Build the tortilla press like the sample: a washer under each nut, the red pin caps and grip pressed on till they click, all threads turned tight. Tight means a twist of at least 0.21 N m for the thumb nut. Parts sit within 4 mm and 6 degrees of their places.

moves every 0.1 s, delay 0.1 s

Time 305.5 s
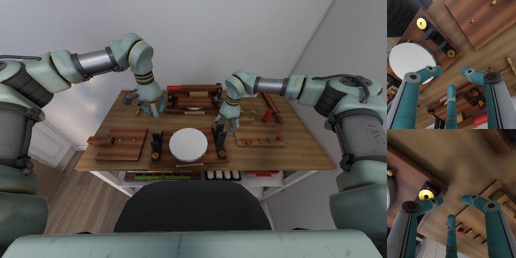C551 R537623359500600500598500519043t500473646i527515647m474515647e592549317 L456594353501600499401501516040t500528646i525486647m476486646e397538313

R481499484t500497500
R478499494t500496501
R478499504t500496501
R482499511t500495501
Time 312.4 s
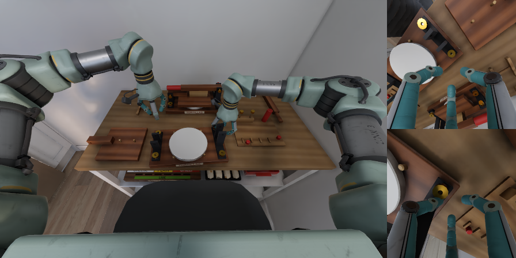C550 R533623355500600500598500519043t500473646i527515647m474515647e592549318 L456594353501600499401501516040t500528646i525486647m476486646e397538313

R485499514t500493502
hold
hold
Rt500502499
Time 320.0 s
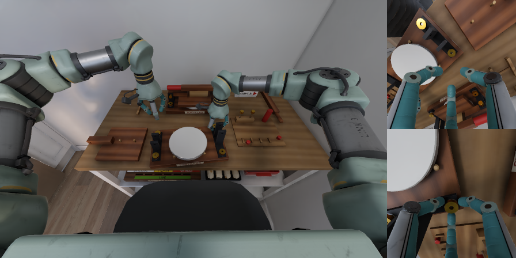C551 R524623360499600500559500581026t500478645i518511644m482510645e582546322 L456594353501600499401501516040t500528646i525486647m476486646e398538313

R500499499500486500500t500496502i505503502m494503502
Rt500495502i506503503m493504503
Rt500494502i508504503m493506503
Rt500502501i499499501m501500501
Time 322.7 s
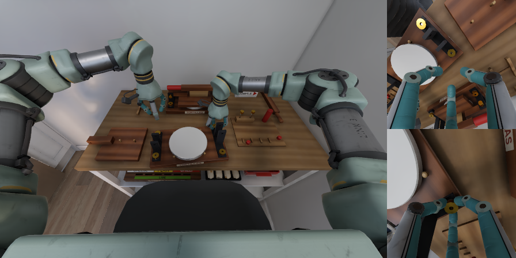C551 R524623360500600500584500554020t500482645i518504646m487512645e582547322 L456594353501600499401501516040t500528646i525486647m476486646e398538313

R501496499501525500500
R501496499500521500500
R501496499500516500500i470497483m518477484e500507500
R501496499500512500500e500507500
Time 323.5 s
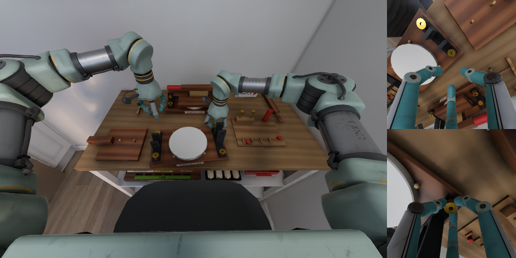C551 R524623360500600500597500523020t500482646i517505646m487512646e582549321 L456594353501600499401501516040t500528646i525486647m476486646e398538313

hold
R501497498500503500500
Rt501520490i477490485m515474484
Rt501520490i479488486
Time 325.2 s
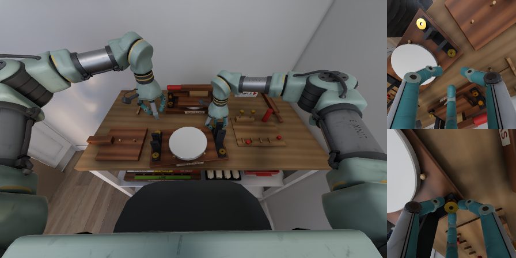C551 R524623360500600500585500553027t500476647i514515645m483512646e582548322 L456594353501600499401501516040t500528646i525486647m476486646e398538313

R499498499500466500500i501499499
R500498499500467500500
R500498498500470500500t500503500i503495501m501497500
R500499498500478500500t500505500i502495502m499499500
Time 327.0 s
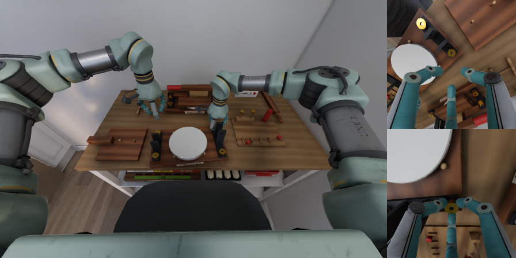C551 R524623360500600500547500588021t500482646i516510646m483510645e581545322 L456594353501600499401501516040t500528646i525486647m476486646e398538313

R501497499501520500500
R501497499501523500500m514489491
R500497499501524500500t500515493i482490490m515487491
R500497499500524500500t500517491i478490487m516485489
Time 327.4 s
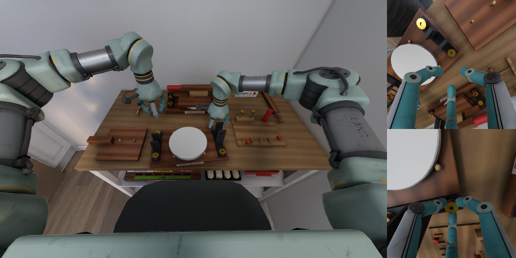C551 R524623360500600500561500579021t500482646i517507646m485512645e582546322 L456594353501600499401501516040t500528646i525486647m476486646e398538313

R500497499500525500500t500519490i475490485m518483487
R500497500500524500500t500520489i473491484m518482486
R500497500501520500500i472492484m517483487
R500497501501516500500i471493484
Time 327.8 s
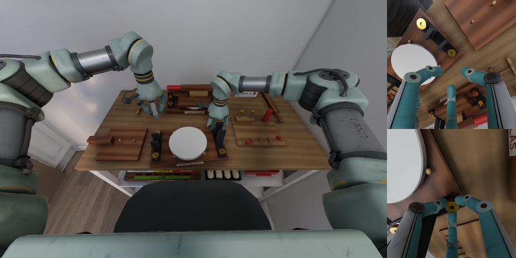C551 R524623359500600500579500561020t500482646i520505646m487510645e582547322 L456594353501600499401501516040t500528646i525486647m476486646e398538313

R500497501501512500500
R500497501500510500500i470495483
R501498500500509500500t501520489i470496484m516482487
R501498499500510500500
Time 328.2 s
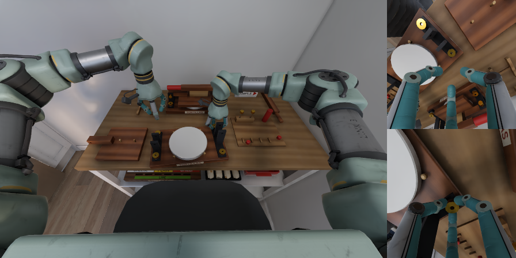C551 R524623360500600501587500549020t500482645i518503645m486511645e582547322 L456594353501600499401501516040t500528646i525486647m476486646e398538313

R501497499501514500500t501519490i472498485m518480486
R501497499501518500500
R502497499500522500500t501518490i472500485m517478485
R502497499500523500500
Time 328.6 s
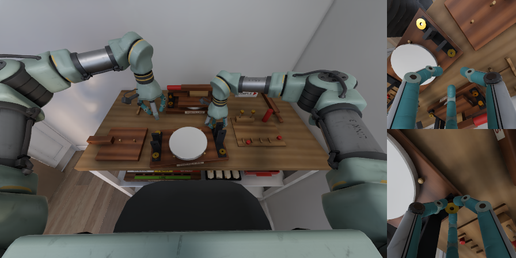C551 R524623360500600501593500537019t500483645i517503645m486512645e582548322 L456594353501600499401501516040t500528646i525486647m476486646e398538313

R502498499500520500500t501518490i471501485m516475485
R502498498500516500500t501518490i471503486m515474485
R502498498500512500500
R501498498500498500500t501518490i470505486m514471484
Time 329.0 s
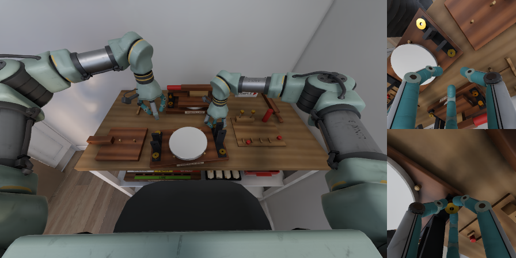C551 R524623360500600500598500518019t500483645i517502645m487514645e582549322 L456594353501600499401501516040t500528646i525486647m476486646e398538313

Rt501518490i470506485
Rt501518490i470507486m514470484
Rt501518490m514470483
Rt502518490
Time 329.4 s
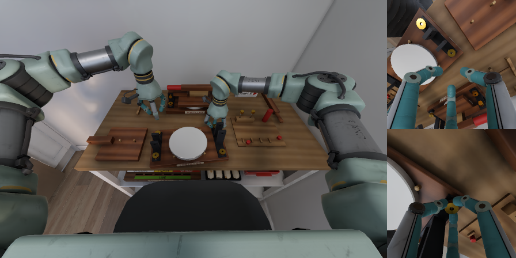C551 R524623360500600500598500519019t500483645i516503645m485513645e582549322 L456594353501600499401501516040t500528646i525486647m476486646e398538313

Rt501513493i478501490m515480488 L497500497500498500500t500495500i496502500m504502500
Rt500504498i494500498m504494498 L483507494500490500500
R501496498t500499500i501500500m500501500 L465515489500480500500t500495500i496502500m504502500
R501486498t500498500i502502500m498501500 L445524484500470500500t500495500i496503500m504503500
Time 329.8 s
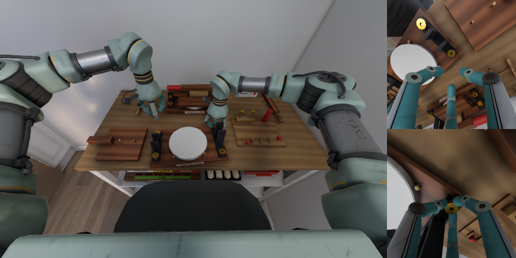C551 R524623360500600500598500520020t500483645i517502645m485513645e582549322 L455594353501600499401501514035t500525646i522487647m478487647e397538312

R500471498t500497500i502503500m497502500 L431531480500462500500t500496500i496503500m504503500
R500449499t500497500i502503500m496502500 L423534478500458501500t500499500i499501500m501501500
R499435499t500496500i503504500m497500500 L420536477500456501500t500494497i491505496m509505496
R500434499t500496501i503506501m497499501 L420536477500455501500t500499500i499500500m501500500
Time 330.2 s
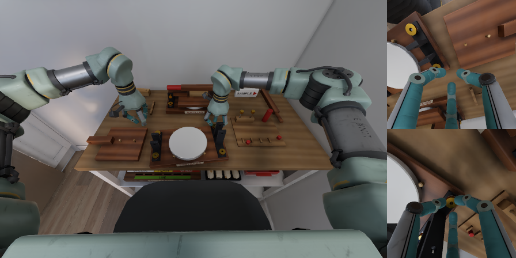C551 R524616360500600500598500519027t500479646i520504645m482515646e582544321 L436603348501600500402501479025t500520646i518490647m482490647e382546302

R500444498i502506501m497498501 L424536479500457501500t500492497i490505495m510505495
R501463498t500498501i501505501 L441536483500466501500t500487494i484509491m516509491
L460533488500477501500t500502501i501499501m499499501
Rt500499500i500502500m499500500 L479523493i507496504m492496504
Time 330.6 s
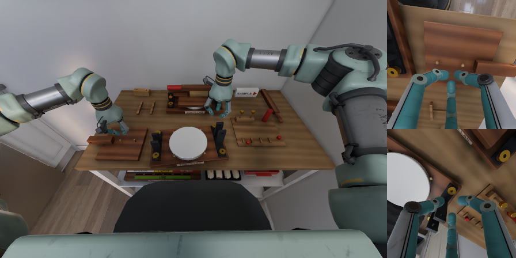C550 R524598360500600501598500519033t500475646i522511646m479513646e583533320 L413615342500600500422500437006t500512643i509495642m491495642e368554287

Rm499500500
Ri500501500 L497504498500498500500m495497503
R501499499
Li501499501
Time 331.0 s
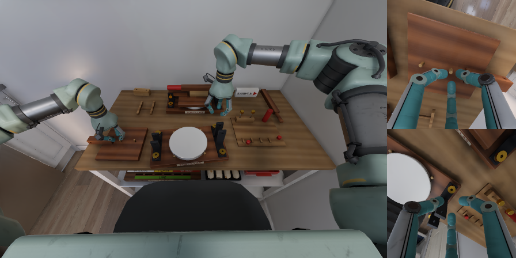C551 R524597360500600500598500519035t500474646i522512646m478513647e583532320 L407621340500600500429500430020t500518646i515491646m484491646e366557283

hold
L502500499
L503505499
L504511499501500500500
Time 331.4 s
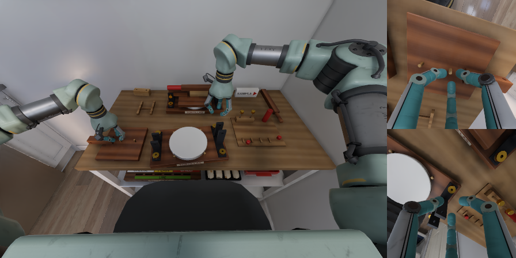C550 R524596360500600500598499519035t500474646i522513646m478513647e582532320 L407621340500600500429500429022t500519646i516490647m484491647e366557283

L503516499
L502517499
L501512499
L501506499
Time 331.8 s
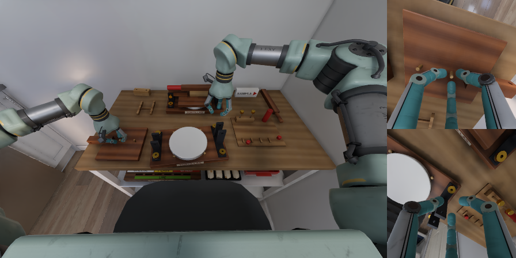C550 R524597360500600500598500519035t500474646i522513646m478513647e582532320 L408625340500600500429501429022t500519646i516490647m484491647e366559283

hold
hold
Li499501500m501501500
Lt500496501i495503500m505503500
hold
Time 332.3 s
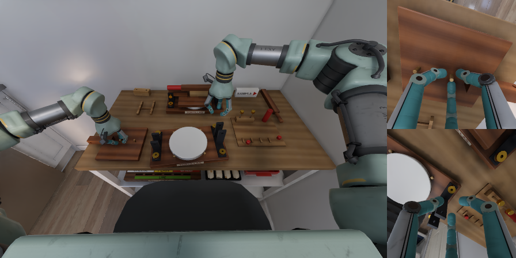C550 R524597360500600500598500519035t500474646i522513646m478513647e582532320 L408627340501600500429501429022t500519646i516490647m484491647e366560283

Lt500495500i495503500m505503500
Lt500494500i495503500m505503500
Lt500494500i495503500m505503500
Lt500494500i495503500m501501500
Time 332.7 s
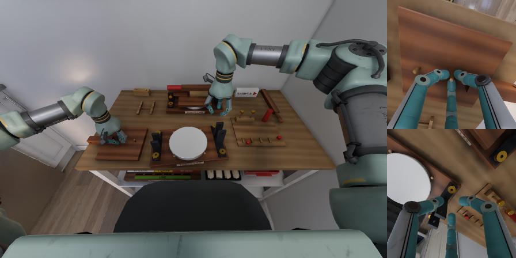C550 R524597360500600500598500519035t500474646i522513646m478513647e582532320 L408627340501600500429501429010t500513647i511494647m489494647e366560283

Lt500494500i495503500m501500499
Lt500493496i492505495m510506494
Lt500485490i481511485m522513485
Lt500481487i476514480m527516480
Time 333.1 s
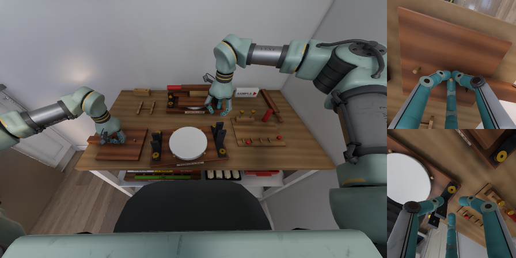C550 R524597360500600500598500519035t500474646i522513646m478513647e582532320 L408627340501600500429501429003t500509647i508495648m490494647e366560283

Lt500482489i477513482m525515482
hold
Li477511483
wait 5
L502497499
hold
hold
R501492498 L501490499
R501487498 L502483500
R501486498 L506471503t500482488i475511481m526516480
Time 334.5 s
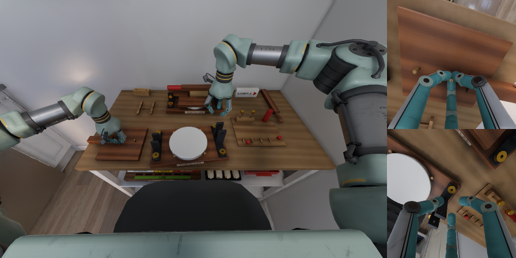C551 R524596360500600500598499519035t500474646i522513646m478513647e582532320 L408627340500600500429501429002t500508646i507496646m491495647e366560283

L512460507t500479486i473513478m529517476
L521447514500499501500t500477484i470514475m531519473
R502498499 L528441519500498501500t500476483i469515473m533519471
L533438524t500477484
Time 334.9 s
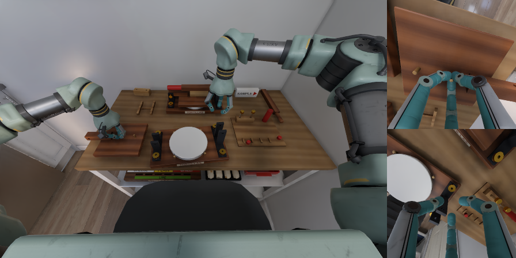C551 R524593360500600500598499519035t500474646i522513646m478513647e583530320 L410618342500600500429501429001t500508646i507496646m491495647e368556286

L536440526500498500500e530468536
L540449529501498500500e535472538
L542461530501497500500e539479539
L540475529e539486536
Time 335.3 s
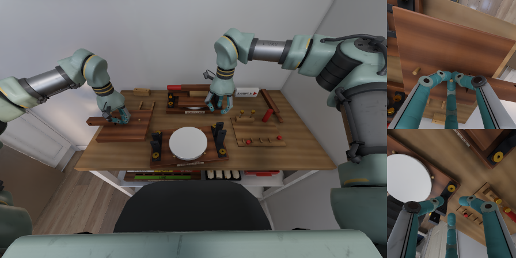C551 R524593360500600500598500519035t500474646i522513646m478513647e582530319 L420601350500600500431500428001t500507646i507496646m491494647e375547296

L535485525500498500500e535491530
L524491516e525494520
L514494508500499500500
L505495502
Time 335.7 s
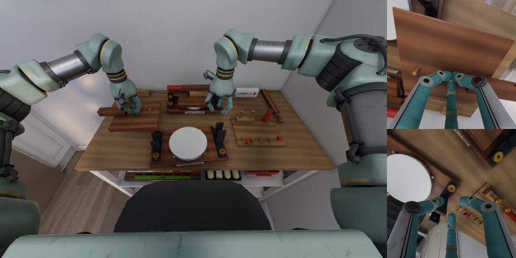C551 R524593360500600500598500519035t500474646i522513646m478513647e582530319 L431595359500600500432500426001t500507646i507496646m491495647e385544305

hold
hold
hold
hold
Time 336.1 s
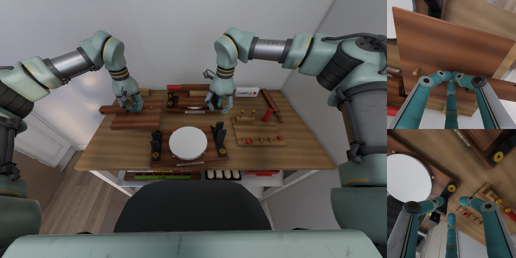C551 R524593360500600500598500519035t500474646i522513646m478513647e582529319 L433594360500600500433500426001t500507646i507496646m491495647e387542306

hold
L501497498t499478485i469514473
R502499498 L501497498
hold
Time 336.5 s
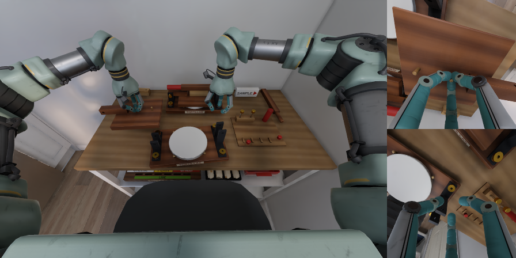C551 R524593360500600500598500519035t500474646i522513646m478513647e582529319 L432594360500600500433500426001t500507646i507496646m491495647e387543306

hold
hold
hold
B494496500
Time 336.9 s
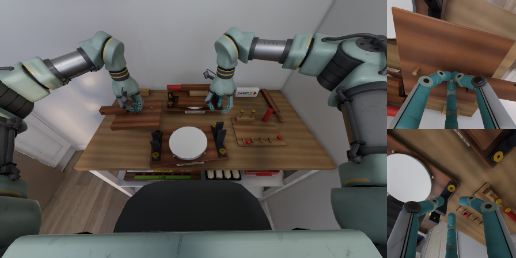C551 R524593360500600500598500519035t500474646i522513646m478513647e582529319 L432595360500600500433500426001t500507646i506496646m491495647e387543306

B484489500
L503495496 B471480500
B461473499
B453468498
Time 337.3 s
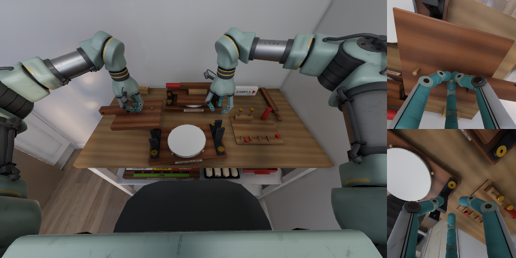C551 R525593358501600500598499519035t500474646i522513646m478513647e585529316 L433596359501600500433500426001t500507646i506496646m491495647e389542303

B449465498
B447464499
B449466499
B455469499
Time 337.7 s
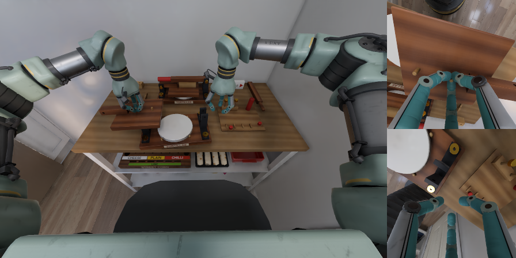C550 R524592360500600501598500519035t500474646i522513646m478513647e582529320 L433594360500600501433500426001t500507646i506496646m491495647e386543306

Lt499478486i469513474m533520471 B463474499
B473481500
B484489500
Lt499478485
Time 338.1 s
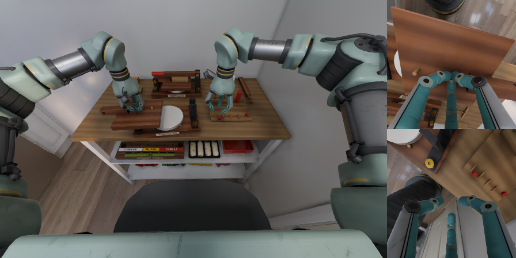C550 R524593361500600501598500519035t500474646i522513646m478513647e581530321 L432594361500600500433500426001t500507646i506495646m491495647e386543308

hold
hold
Lt499478485
Lt499478485
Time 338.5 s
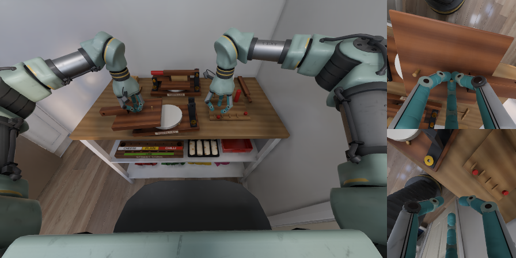C551 R524593360501600500598499519035t500474646i522513646m478513647e582530319 L433595360500600500433500426001t500507646i506495646m491495647e387543306

Lt499478485m534519470
Lt499478485
Lt499478485i470514474
Lt499478485
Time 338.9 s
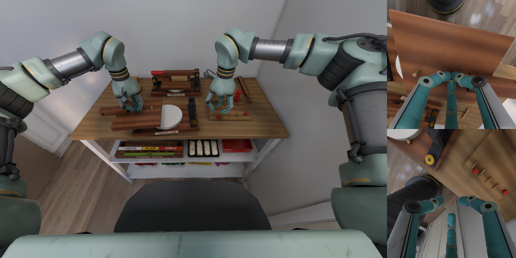C550 R524592360500600501598500519035t500474646i522513646m478513647e582529319 L433594360500600501433500426001t500507646i506495646m491495647e386543306

Lt498478485
Lt498478486
Lt498478486
Lt498478486m534519470
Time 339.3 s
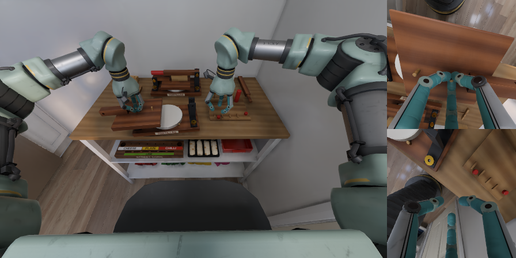C551 R524593360500600500598499519035t500474646i522513646m478513647e582529319 L433595360500600500433500426001t500507646i506495646m491495647e387543306

L503496499t498478486
L512497507500499500500t498478485
L524498518t498478485
L538499529501498500500t498478486
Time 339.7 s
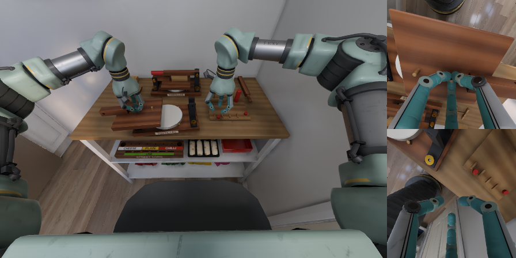C551 R524593360500600500598500519035t500474646i522513646m478513647e582529319 L433595360500600500433500426001t500507646i506495646m491495647e387543307

L549500537501497500500t498478486
L553505540501496500500t498478486
L552512539501496500500t498478486
L540521529t498478486i470515475
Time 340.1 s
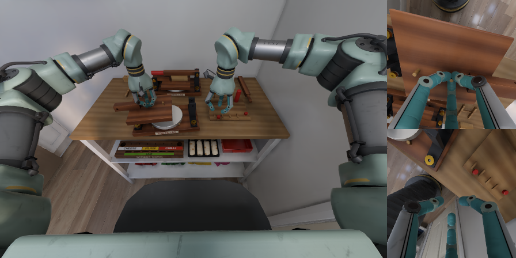C551 R524593360500600500598499519035t500474646i522513646m478513647e582529319 L446596371500600500435501424001t500507646i506495646m491495647e401543315

L527527518t498478486
L513522508t498479486
Lt498479486m534518470
Lt498479486
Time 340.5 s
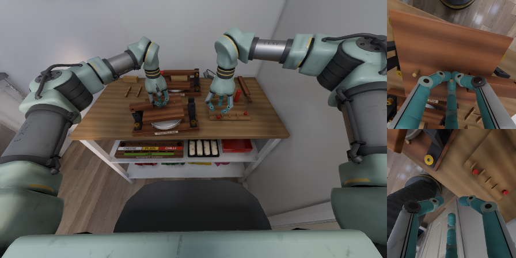C551 R524593359500600500598500519035t500474646i522513646m478513647e582529319 L456604379500600501437500422001t500507646i506495646m491495647e414548320

Lt498479486
Lt498479486
Lt498479486
Lt498479486
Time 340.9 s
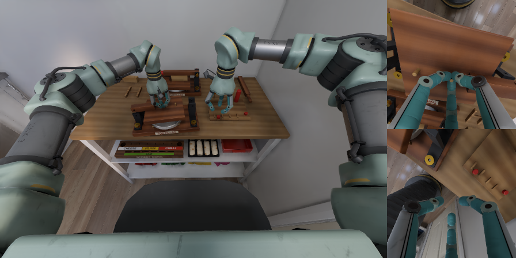C551 R524593360500600500598500519035t500474646i522513646m478513647e582529319 L456605379500600501437501422001t500507646i506496646m491495647e414549321

L501496497503503501500t498479486m534519469
L501496497505506502500t498479486
L501496496506506502500t498479486i470514475
Lt498479486
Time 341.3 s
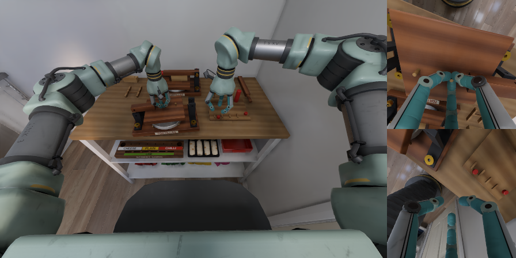C551 R524593360500600500598500519035t500474646i522513646m478513647e582529319 L457606379500600503435502424001t500507646i506496646m491495647e414549320

Lt498479486
Lt498479486
Lt498479486
Lt498479486
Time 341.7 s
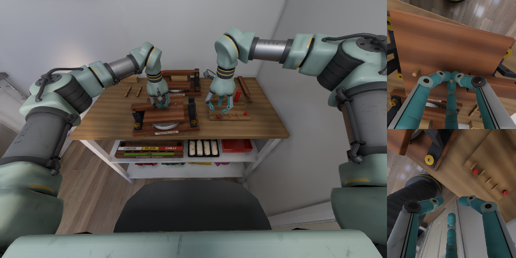C551 R524593360500600500598500519035t500474646i522513646m478513647e582529319 L457605379499600507433504426001t500507646i506495646m491495647e412549320

Lt498479486
Lt498479486
L499496498t498479486m535518469
Lt498479486
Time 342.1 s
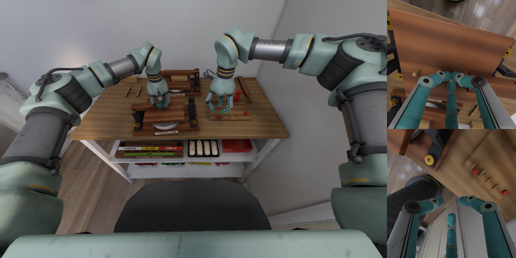C551 R524593360500600500598500519035t500474646i522513646m478513647e582529319 L457606379499600506433504426001t500507646i506495646m491495647e412549320

L499496498t498479486
Lt498479486
Lt498479486
Lt497479486
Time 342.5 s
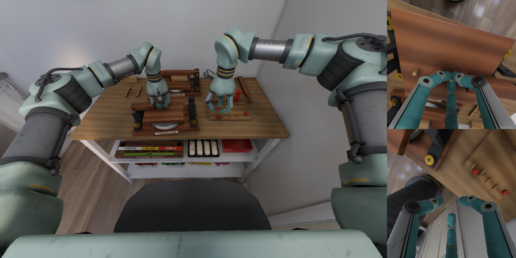C551 R524593360500600500598500519035t500474646i522513646m478513647e582529319 L456606379499600506433504426001t500507646i506495646m491494647e412549320

Lt497479486
Lt497479486
L500496498502500501500t497479487
L501496497505500501500t497479487
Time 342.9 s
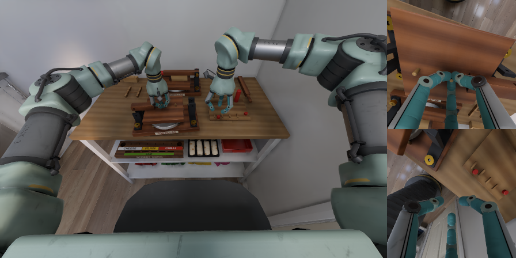C551 R524593360500600500598500519035t500474646i522513646m478513647e582529319 L456605379499600506433504426001t500507646i506495646m491494647e412549320

L501497497509499501500t497479487
L501497496512499501500t497479487i471514476
L500498497512499501500t497479486m535519468
L500499497510500501500t497479486
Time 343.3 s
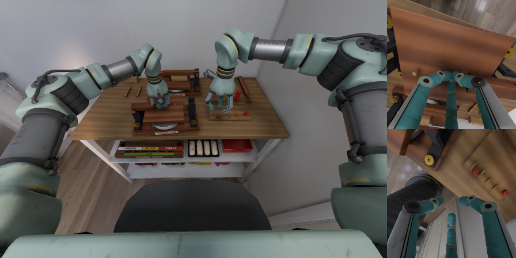C551 R524593360500600500598500519035t500474646i522513646m478513647e582529319 L456606379497599514433508426001t500508646i506495646m491495647e409550319

L500500498507500501500t497479486
L500502498t497479486
L501502498t497479486
Lt497479486
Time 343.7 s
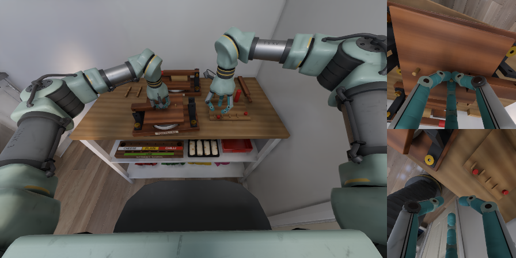C551 R524593360500600500598500519035t500474646i522513646m478513647e582529319 L456607379496597522433514427001t500508646i506496646m491495647e406552318

Lt497479487
L500497497t497479487
L500496495t497479486
L500496495t497479486
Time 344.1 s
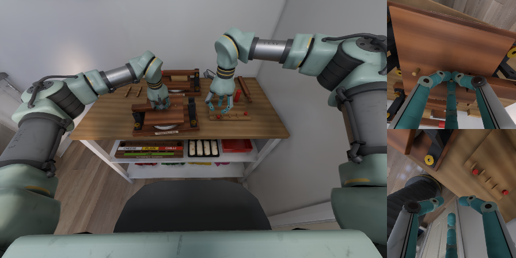C551 R524593360500600500598500519035t500474646i522513646m478513647e582529319 L456608379496597523433514427001t500508646i506496646m491495647e406552318

L501496495t497479486
Lt497479486
L501497497499500500500t497479486i471513476
L500498499496500500500t497479486
